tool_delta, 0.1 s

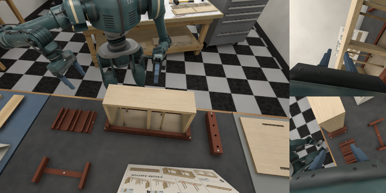R -302 491 463, 33 94 -10, -28 0 -96, 80. L 63 529 516, -11 -1 -99, 1 100 -1, 40. Base. Camera 803, 1 80 60, 100 -1 0

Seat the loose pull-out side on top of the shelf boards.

R500500500 L461477493500500500500 B500500500
